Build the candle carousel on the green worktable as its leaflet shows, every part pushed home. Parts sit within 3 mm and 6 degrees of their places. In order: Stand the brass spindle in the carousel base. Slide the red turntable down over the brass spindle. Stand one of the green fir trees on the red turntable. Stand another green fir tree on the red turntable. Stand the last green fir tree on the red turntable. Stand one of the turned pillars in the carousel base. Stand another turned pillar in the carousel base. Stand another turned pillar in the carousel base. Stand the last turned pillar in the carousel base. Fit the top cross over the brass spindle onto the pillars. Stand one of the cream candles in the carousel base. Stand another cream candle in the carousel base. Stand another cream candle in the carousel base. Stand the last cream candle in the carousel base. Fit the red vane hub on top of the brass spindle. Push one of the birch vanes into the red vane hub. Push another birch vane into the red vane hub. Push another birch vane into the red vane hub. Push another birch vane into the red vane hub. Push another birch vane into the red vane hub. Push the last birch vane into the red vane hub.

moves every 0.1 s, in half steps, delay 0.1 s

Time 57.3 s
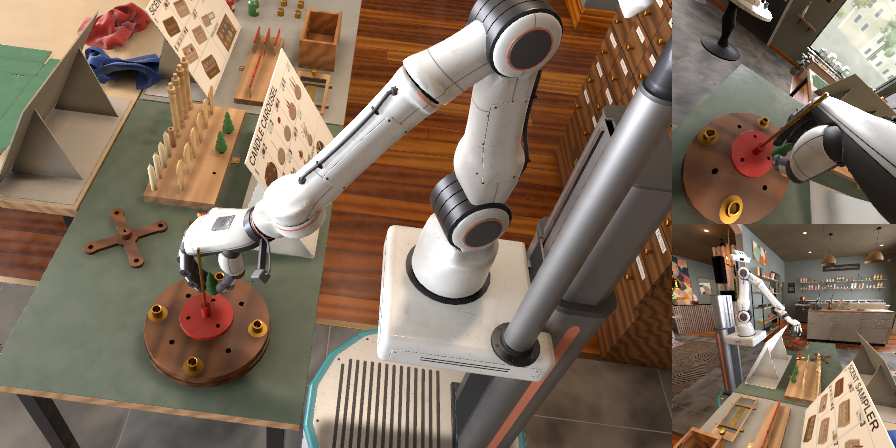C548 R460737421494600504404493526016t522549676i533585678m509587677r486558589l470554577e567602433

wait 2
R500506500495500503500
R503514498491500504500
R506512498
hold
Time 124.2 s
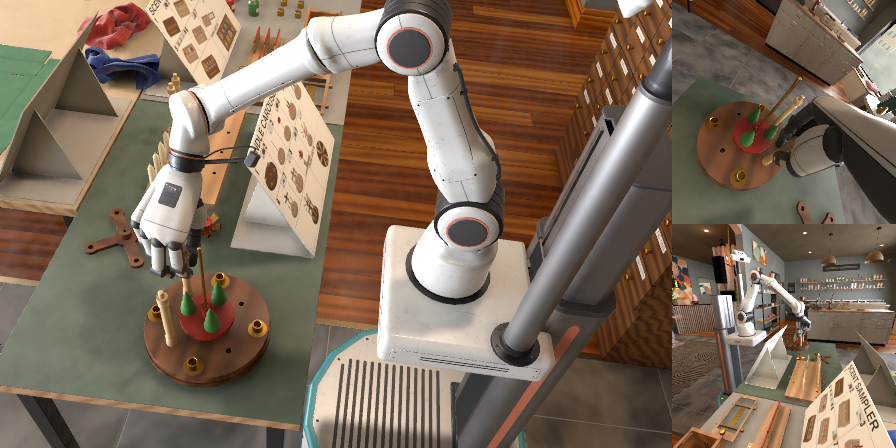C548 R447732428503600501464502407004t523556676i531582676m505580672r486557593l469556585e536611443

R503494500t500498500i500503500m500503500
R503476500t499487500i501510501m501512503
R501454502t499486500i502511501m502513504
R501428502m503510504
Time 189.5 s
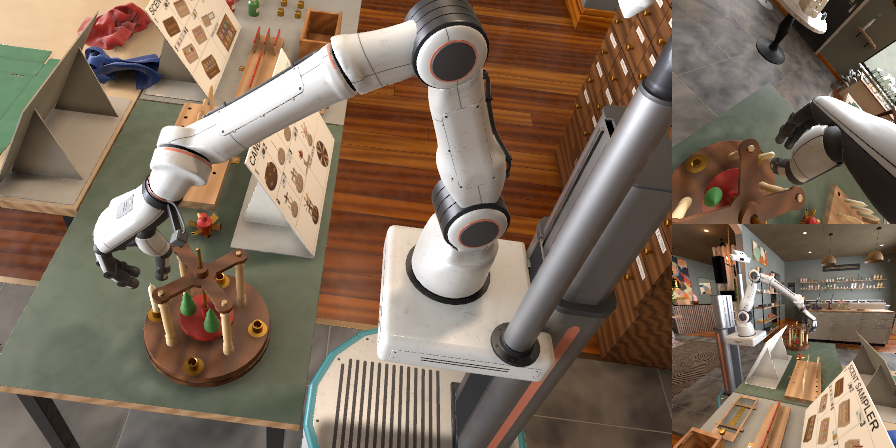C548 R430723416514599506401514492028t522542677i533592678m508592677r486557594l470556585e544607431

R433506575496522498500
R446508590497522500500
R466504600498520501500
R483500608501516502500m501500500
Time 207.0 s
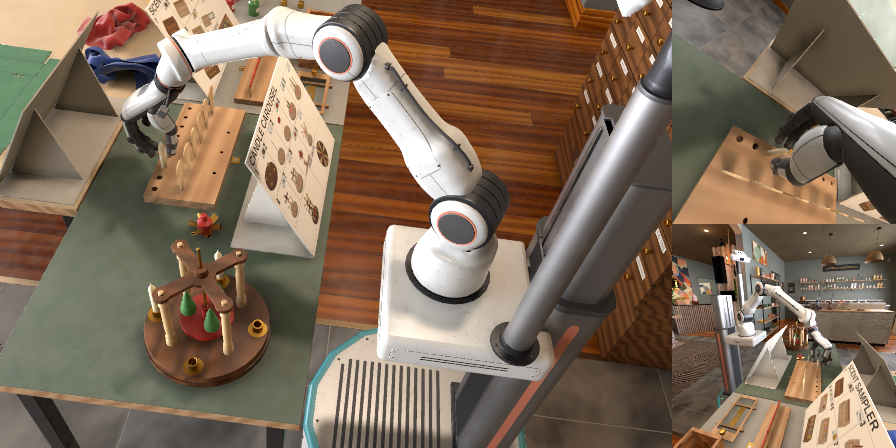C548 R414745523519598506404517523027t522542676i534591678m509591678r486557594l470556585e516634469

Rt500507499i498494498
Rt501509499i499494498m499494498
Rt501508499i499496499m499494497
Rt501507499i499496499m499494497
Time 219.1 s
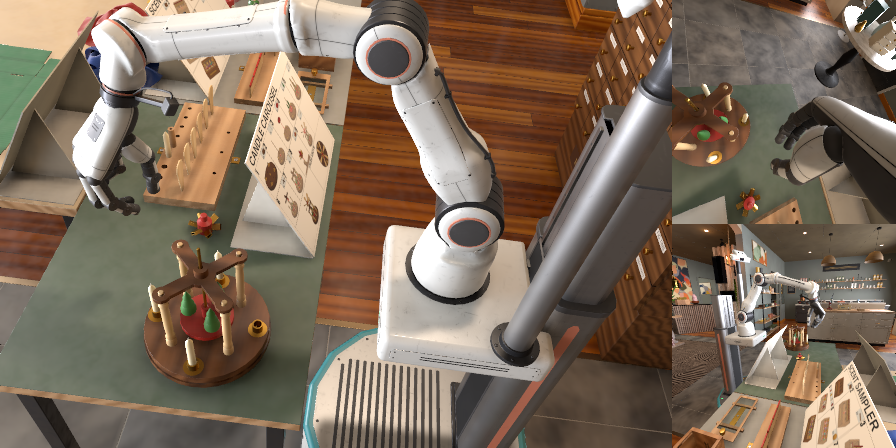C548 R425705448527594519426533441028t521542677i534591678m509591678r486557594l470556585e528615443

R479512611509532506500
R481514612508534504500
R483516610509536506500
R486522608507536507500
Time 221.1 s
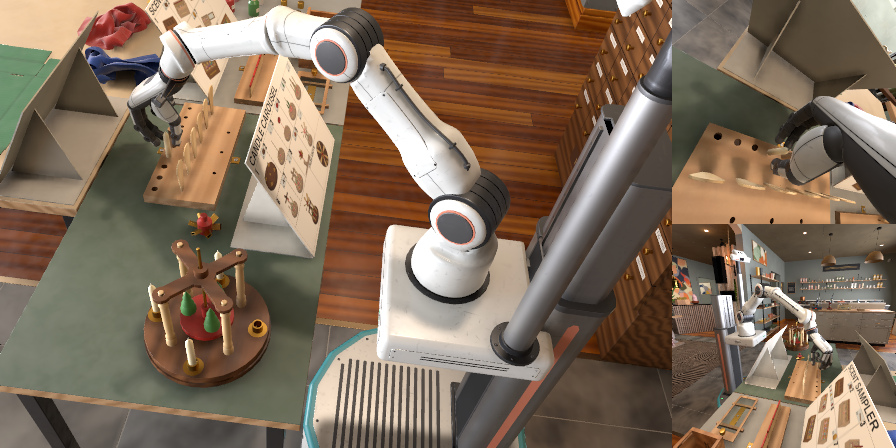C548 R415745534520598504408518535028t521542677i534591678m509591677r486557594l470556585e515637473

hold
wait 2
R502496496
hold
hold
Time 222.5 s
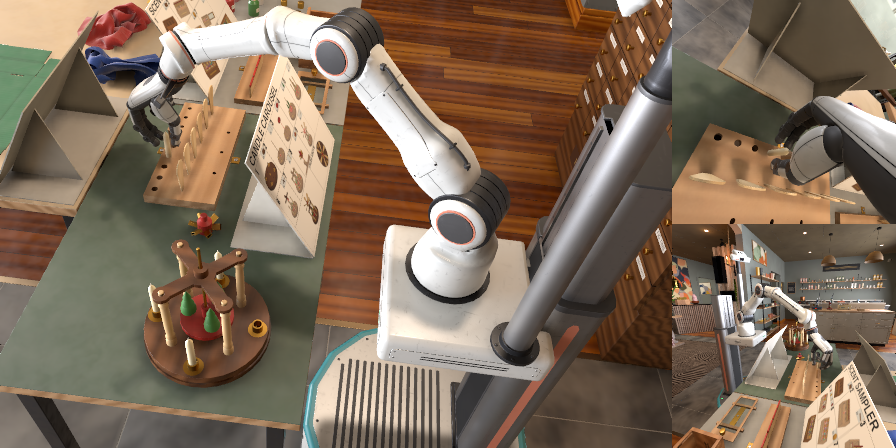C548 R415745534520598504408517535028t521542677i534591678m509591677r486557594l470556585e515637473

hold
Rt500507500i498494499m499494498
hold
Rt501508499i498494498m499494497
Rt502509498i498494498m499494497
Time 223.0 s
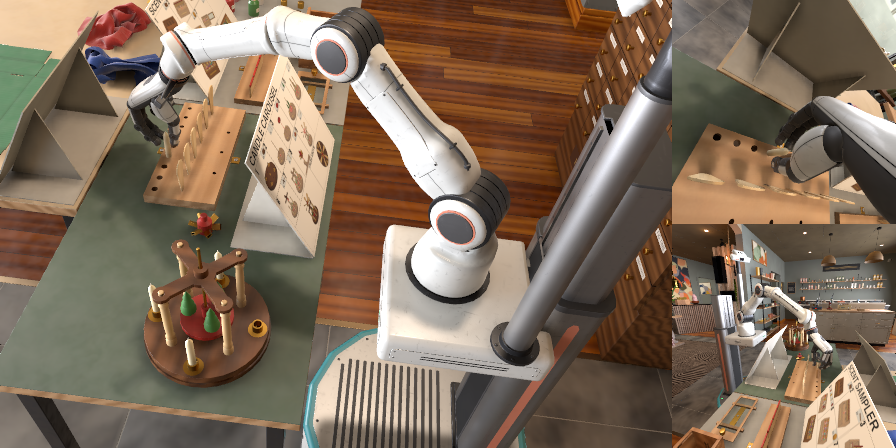C548 R415745534519598504408517535018t521547677i532587677m508586676r486557594l470556585e515637473

Rt502509498m499494497
Rt501508499i499496499m499495498
Rt500507499i500496499m499495498
Rt500508498
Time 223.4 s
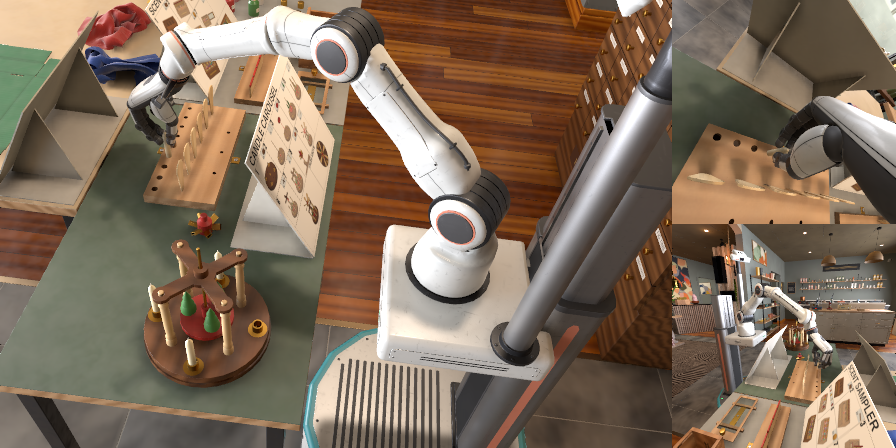C548 R415745534519598504408517535005t523554676i530582675m507580673r486557594l470556585e515637473

Rt500511497m499495498
Rt500512496
Rm500495498
Rt500510497m500495497
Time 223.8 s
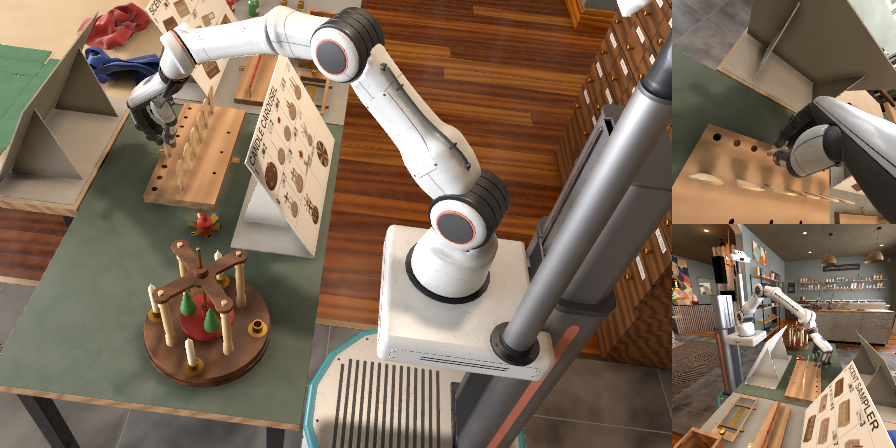C548 R415745534519598504408517535003t523556676i531582676m506579673r486557594l470556585e515637473

R502498499
R500492500
R500488500
R500484500
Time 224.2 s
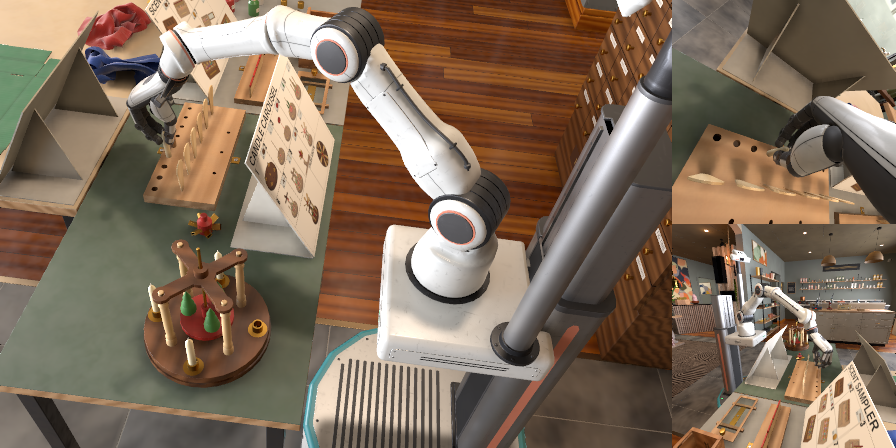C548 R415745534519598504408517535001t523557676i531583676m505578672r486557594l470556585e515637473

R502480499
R502468499
R504456495
R507444485494506499500
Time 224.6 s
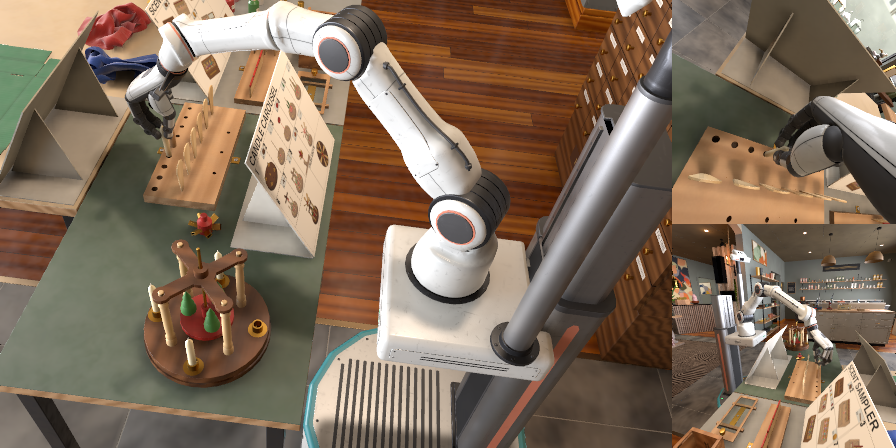C548 R414739534519598504408517535001t523558676i531583676m505578672r486557594l470556585e516635472

R508436470492514499500
R509438454486522498500
R513444439482528496500
R514452434481532494500
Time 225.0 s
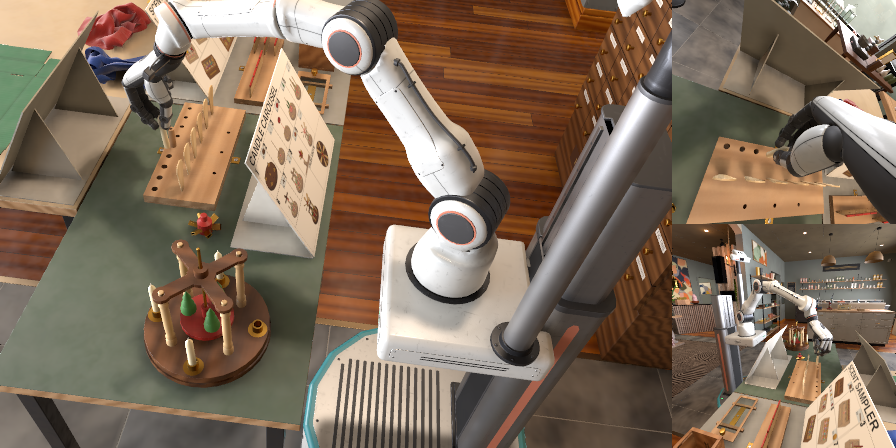C548 R416727526520598494413520545001t523558676i531583676m505578672r486557594l470556585e519630469

R516456432483532493500
R518460433484534492500
R517464434485534493500
R517464434487534495500
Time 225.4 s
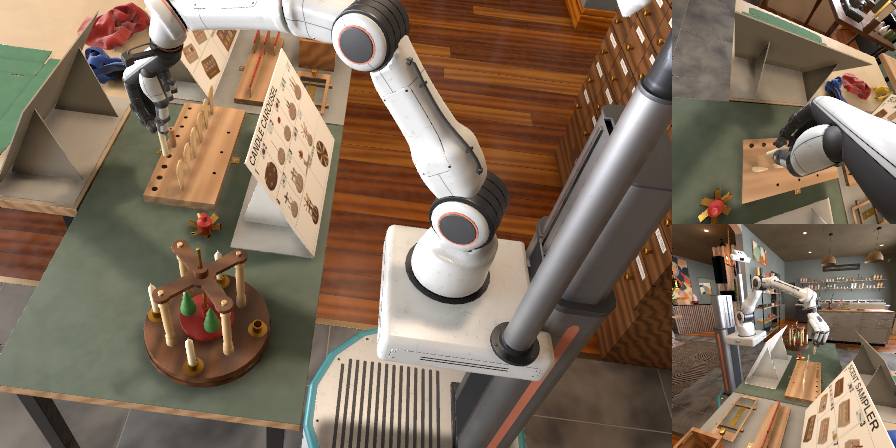C548 R419717511519595477428529562001t523558676i531583676m505578672r486557594l470556585e523624463

R518466436488534494500
R518468436490534493500
R517472434490534493500
R518472433493536493500
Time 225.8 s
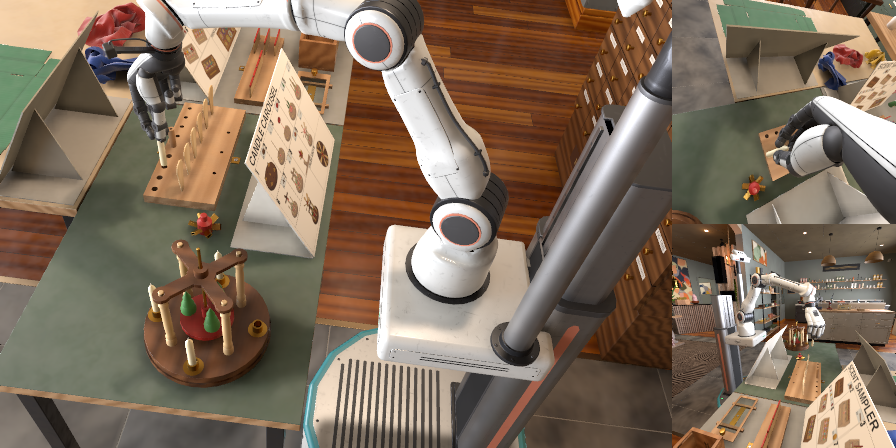C548 R423710496515593465447537576001t523558676i531583676m505578672r486557594l470556585e527619456

R518472433495536493500
R519474430497536495500
R519478430498536497500
R520480429500536497500
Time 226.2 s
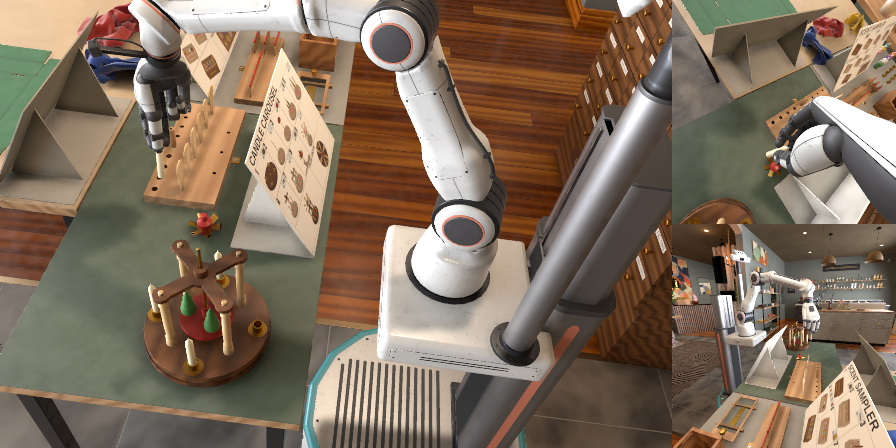C548 R426705482506591460471540587001t523558676i531583676m505578672r486557594l470556585e532614450

R522480428500536497500
R525478428500536497500
R527478431500536497500
R530478432499536498500
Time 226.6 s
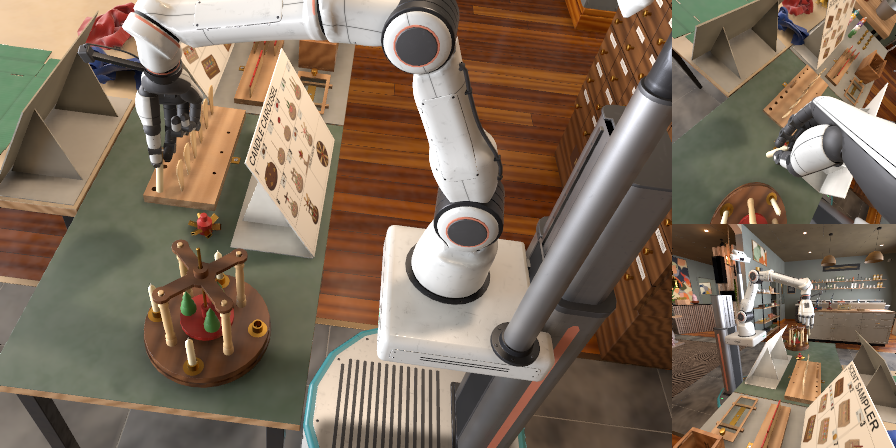C548 R429701469496592460493540592001t523558676i531583676m505578672r486557594l470556585e538610443

R532478435498536497500
R534478441497536495500
R535476446495536493500
R536474447495536493500
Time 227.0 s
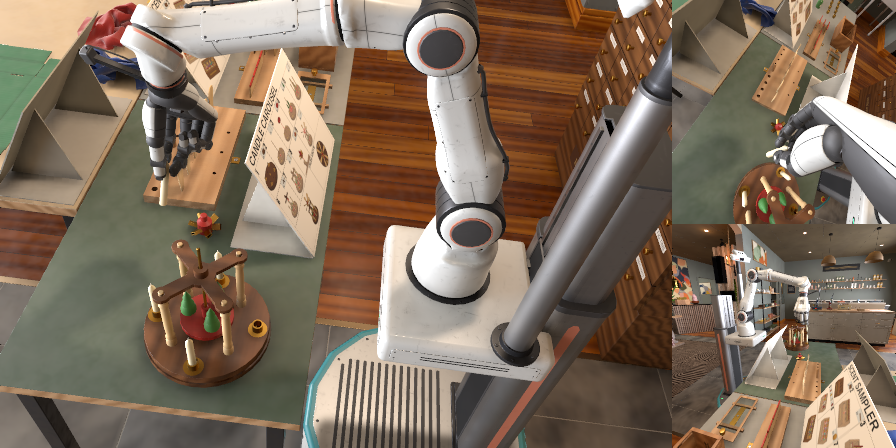C548 R436696454484591463522540589001t523558676i531583676m505578672r486557594l470556585e544607438

R540476449495536493500
R543478450494534492500
R543478450495534489500
R541478451495536489500
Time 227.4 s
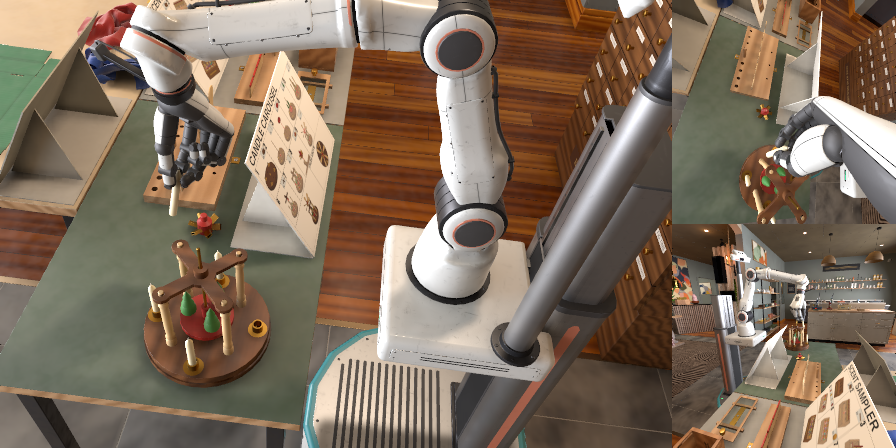C548 R444691443478591465547541578001t523558676i531583676m505578672r486557594l470556585e548606435

R542480453495536489500
R544484451495534489500
R546488450495534489500
R546492450495534486500
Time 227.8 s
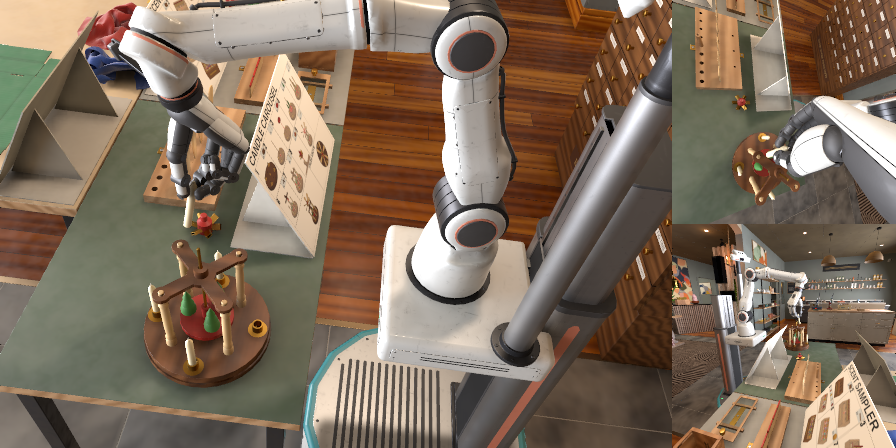C548 R453687432475592470569539561001t523558676i531583676m505578672r486557594l470556585e551605434

R547496452497534485500
R547504452497534485500
R547512452500534486500
R548524453501534484500
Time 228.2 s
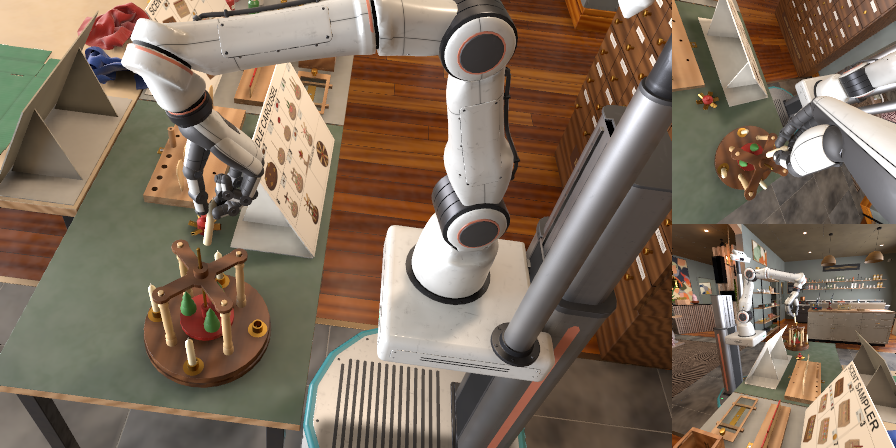C548 R463687422476594475586533540001t523558676i531583676m505578672r486557594l470556585e553604432

R552536456503534483500
R553552460506532484500
R552566463508530484500
R547578469507526485500
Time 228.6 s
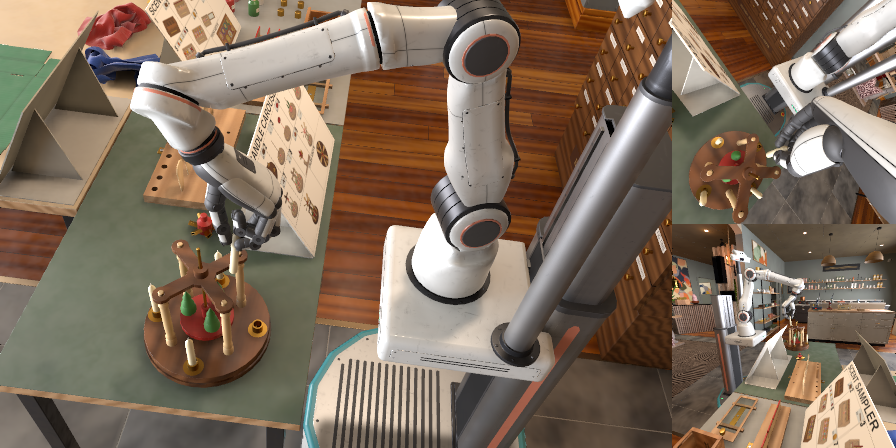C548 R474696413481597485596522518001t523558676i531583676m505578672r486557594l470556585e553604431

R539580479505520489500
R525570490503512493500
R512552499
R504528502
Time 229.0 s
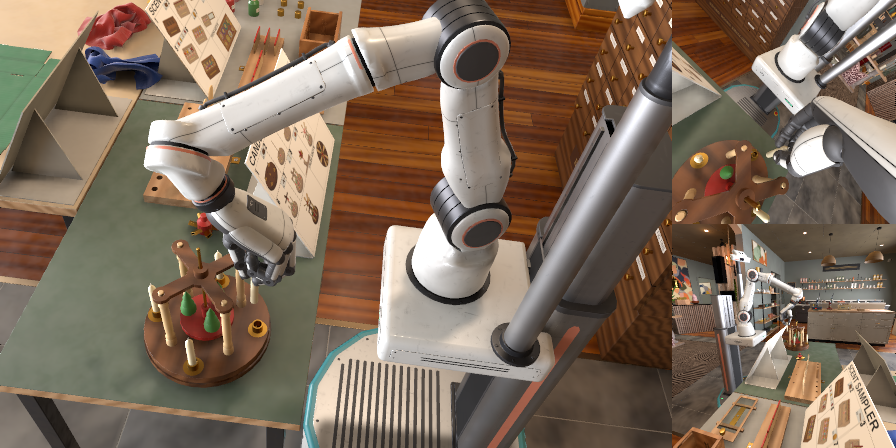C548 R480711409486599492599515506001t523558676i531583676m505578672r486557594l470556585e550605429

hold
hold
hold
R501500502
hold
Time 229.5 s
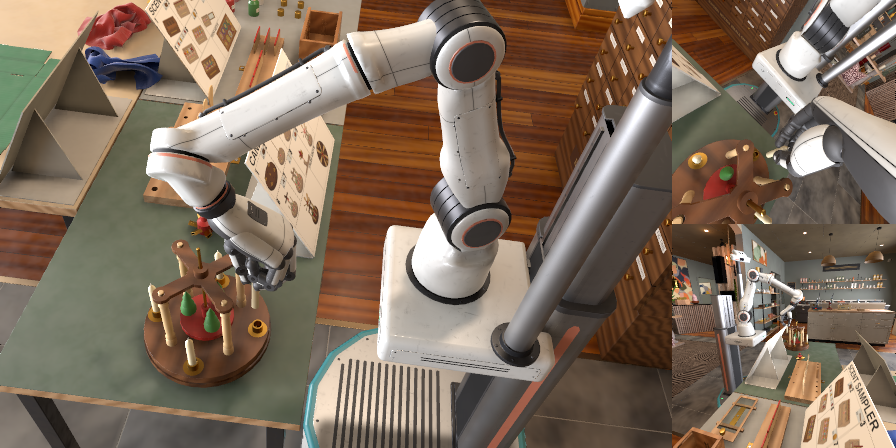C548 R480715409486599491599514506001t523558676i531583676m505578672r486557594l470556585e549606429

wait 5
R502500503
hold
R502498503
hold
hold
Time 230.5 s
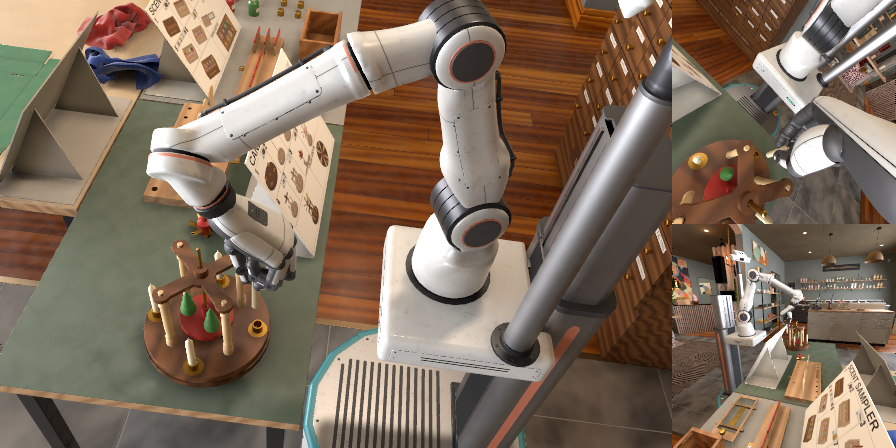C548 R481715410486599491599514506001t523558676i531583676m505578672r486557594l470556585e549606429

R501512502
R501526502502500499500
R501530504503500498500
R501530504
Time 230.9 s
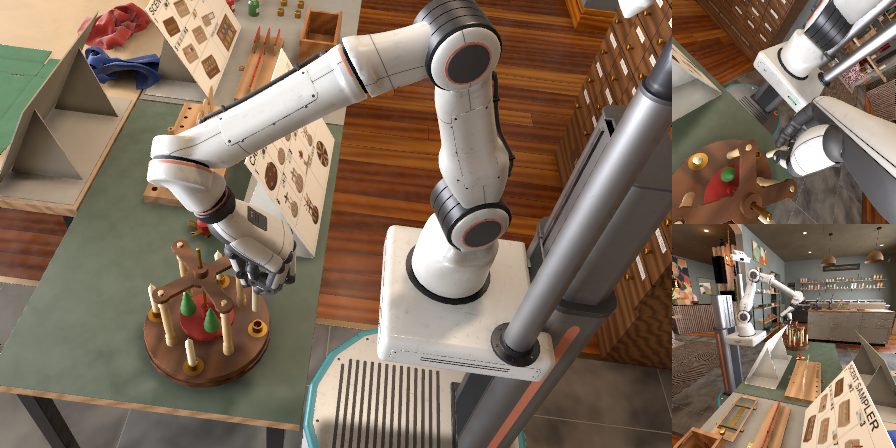C548 R480719410487599492599514506001t523558676i531583676m505578672r486557594l470556585e547606428

R502528503503500500500
R502530503503500500500
R501528502503500500500
R502528503502500499500
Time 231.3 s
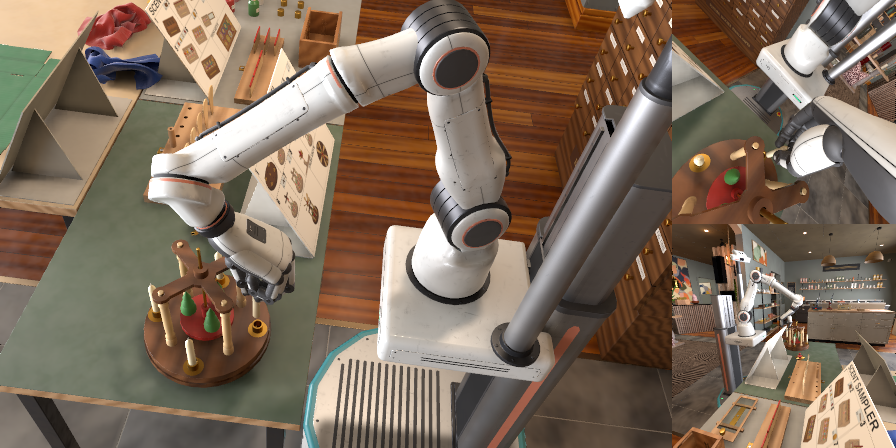C548 R480726410487599495599513507001t523558676i531583676m505578672r486557594l470556585e543608427

R502528503502500499500
R502526503502500499500
R501516502
hold
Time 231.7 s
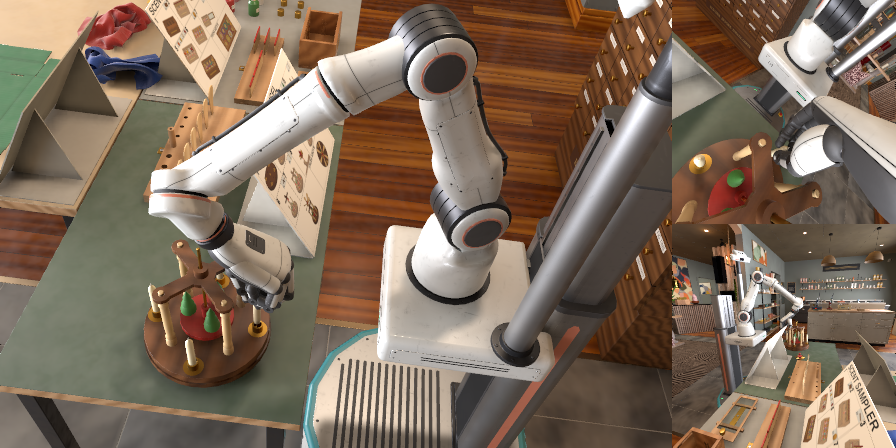C548 R480731411489599496599512507001t523558676i531583676m505578672r486557594l470556585e540609426

hold
hold
R504502499
R506508498
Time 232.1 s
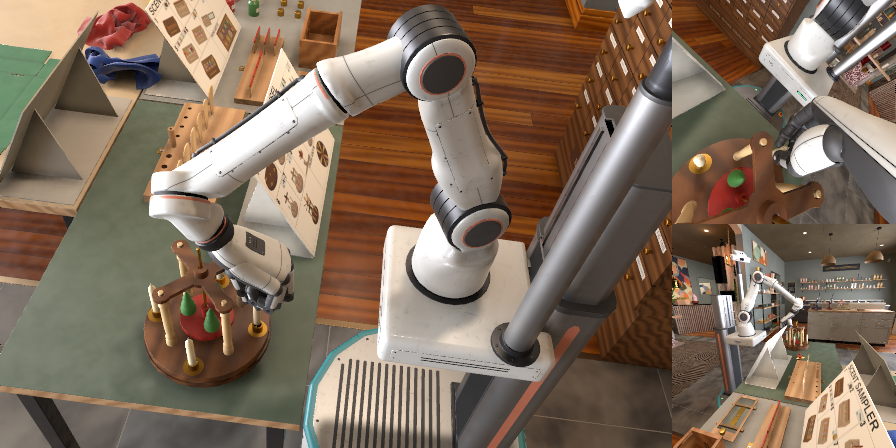C548 R480732411488599496599512507001t523558676i531583676m505578672r486557594l470556585e539609426

R504512499
R503512500
hold
hold
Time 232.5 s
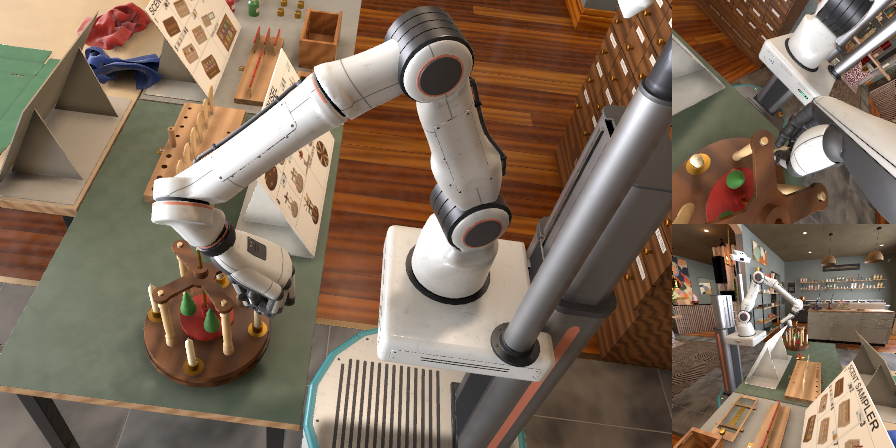C548 R481735410489599496599512507001t523558676i531583676m505578672r486557594l470556585e538610426

hold
R501504502
R501510502
R501514502
